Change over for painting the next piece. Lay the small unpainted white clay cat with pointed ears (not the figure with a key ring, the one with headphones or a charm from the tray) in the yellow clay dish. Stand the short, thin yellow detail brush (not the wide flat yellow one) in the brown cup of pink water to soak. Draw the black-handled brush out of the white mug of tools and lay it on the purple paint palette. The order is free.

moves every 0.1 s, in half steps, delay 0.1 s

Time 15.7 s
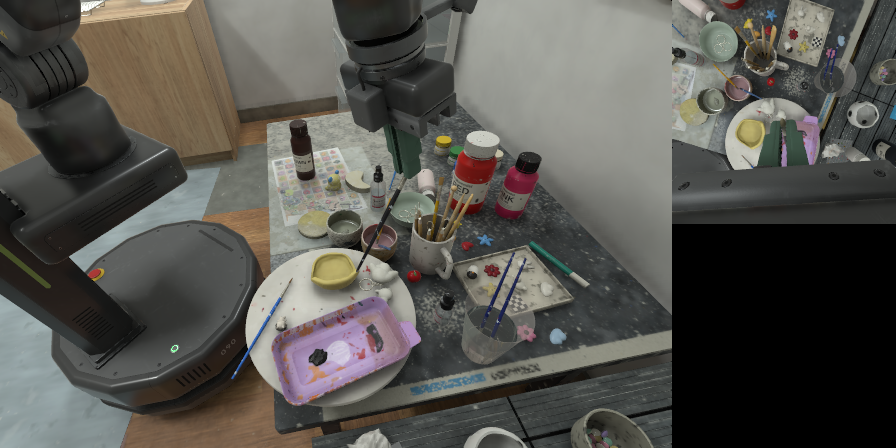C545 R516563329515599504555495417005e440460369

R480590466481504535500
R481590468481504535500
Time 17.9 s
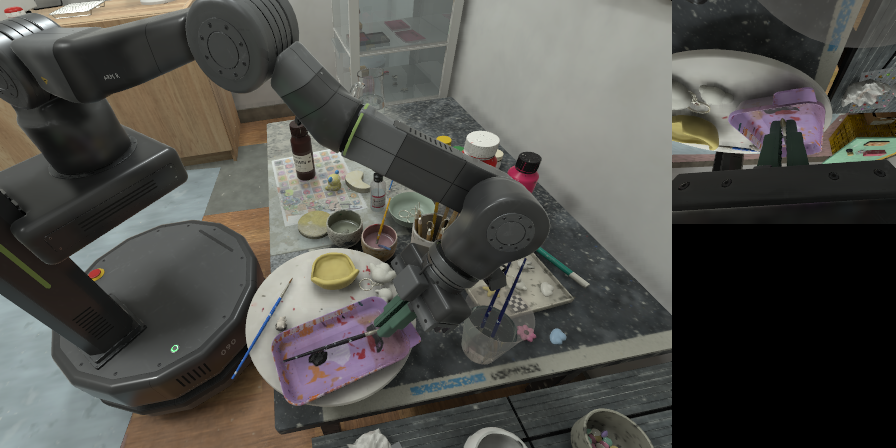C545 R508616308441580487523500403005e471530358

R500514500
R498510501500500500514
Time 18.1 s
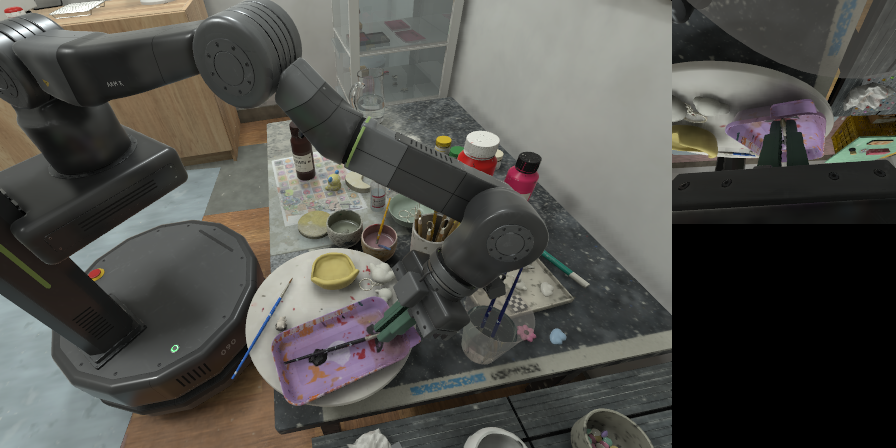C545 R508617308441580486523500403005e471532358

hold
hold
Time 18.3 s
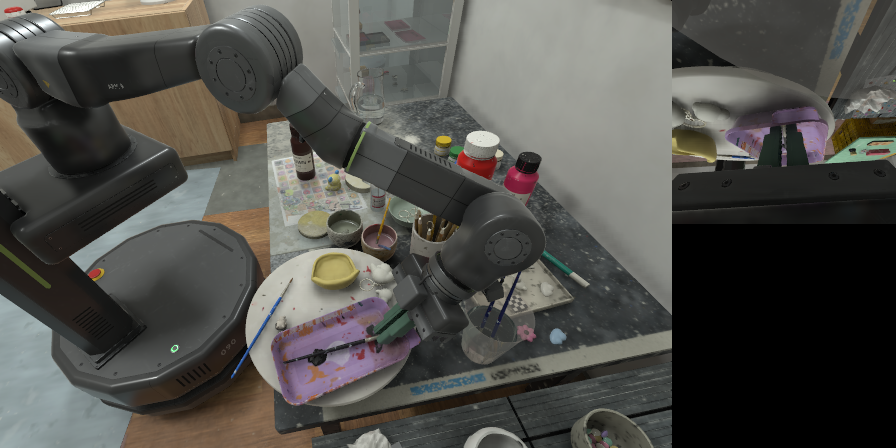C545 R508618308441579486523500403005e471533358

hold
hold
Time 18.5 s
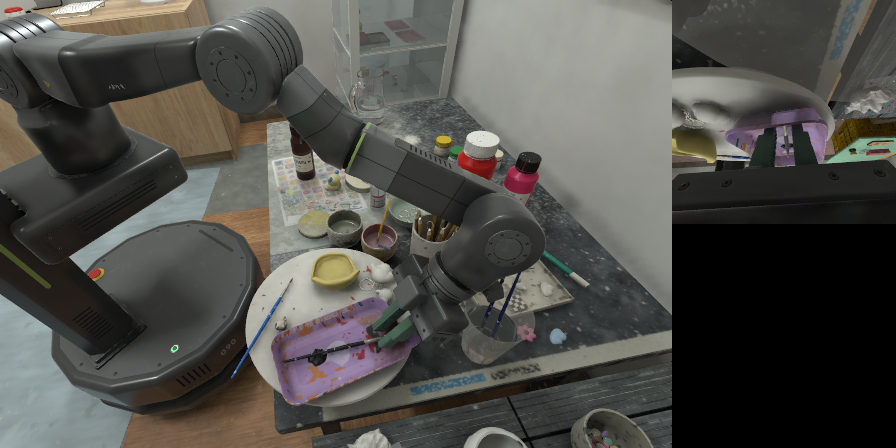C545 R508618308441579486523500403019e471533358

hold
hold
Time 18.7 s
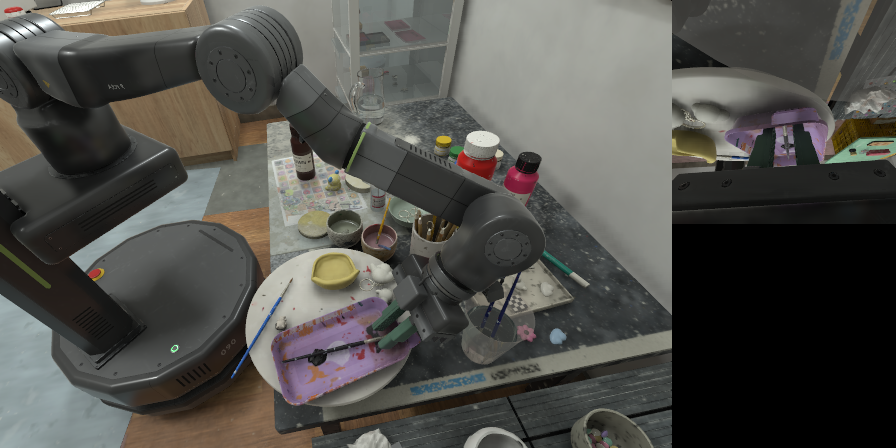C545 R508618308441580486523500403019e471532358

R502486501
R507472504
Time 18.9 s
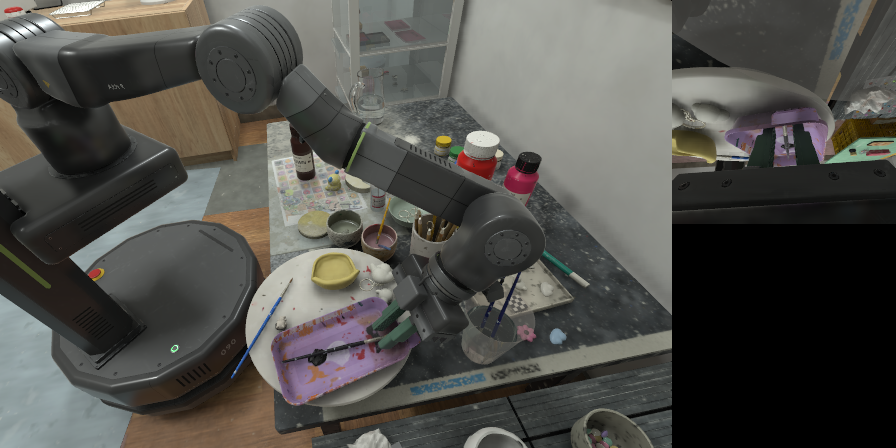C545 R508618308441579486523500403019e471532358

R514454506501498498500
R515446508503492497520
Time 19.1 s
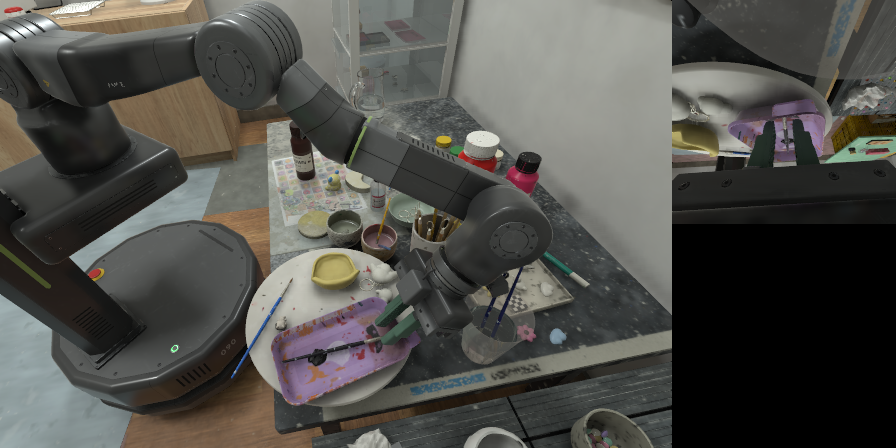C545 R510613309442580486523500403019e471530359

R512454513508478492500
R507472519515466485500
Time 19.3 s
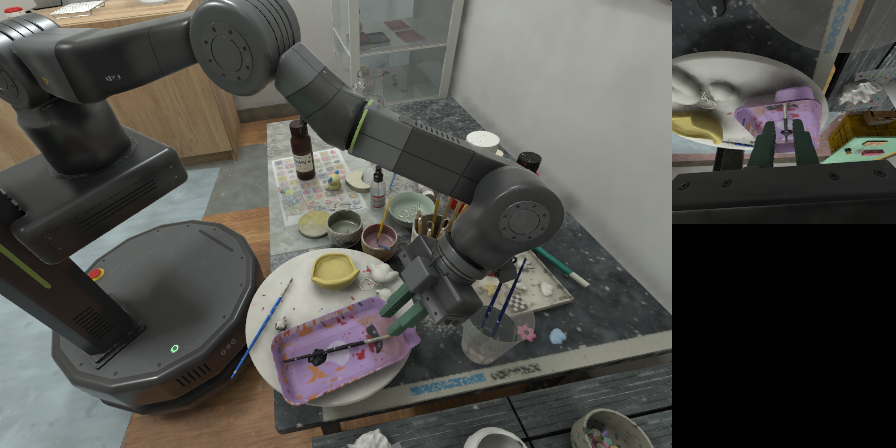C545 R512608310445582484530502405019e471523360

R502486522520456482500
R501494525522450481500
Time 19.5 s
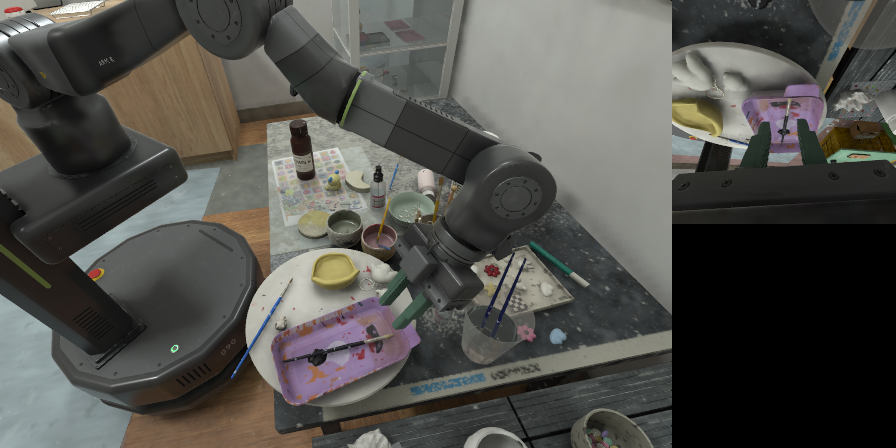C545 R512607312453586482545507411039e469512362

R499496527522448481500
R500496529523448479500
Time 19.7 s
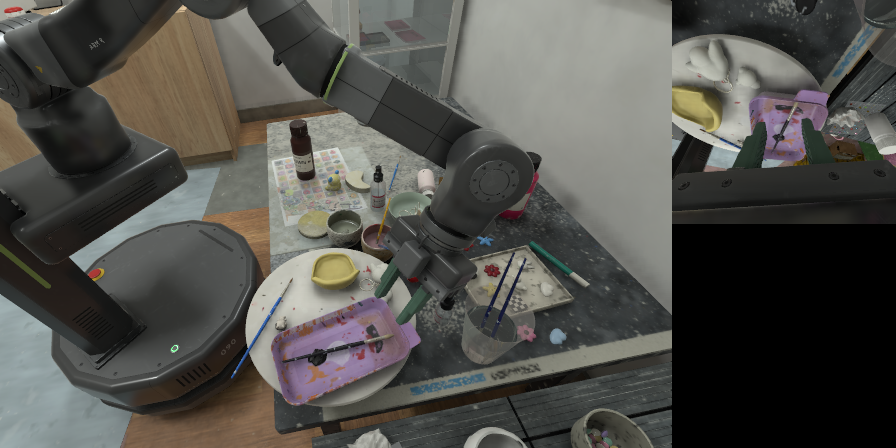C545 R512607315462591481562510422039e467503364

R499496527523450479500
R499496527523450479500
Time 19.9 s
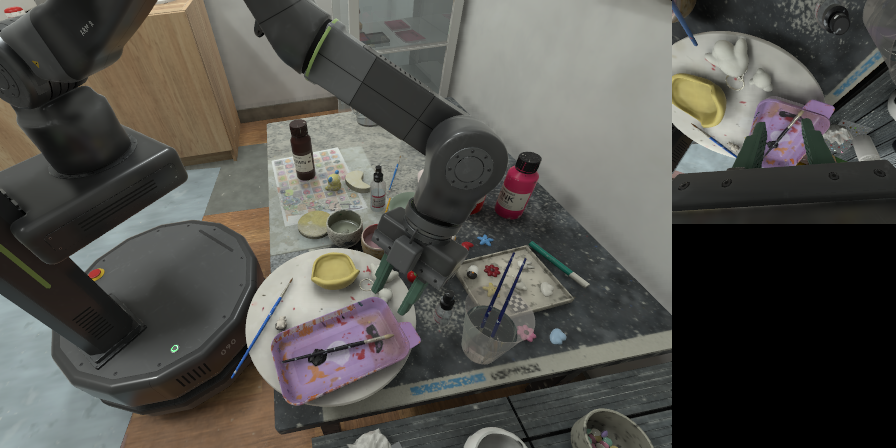C545 R512606318473595483576510436039e464495365

R500496529523448479500
R500496531521448479500
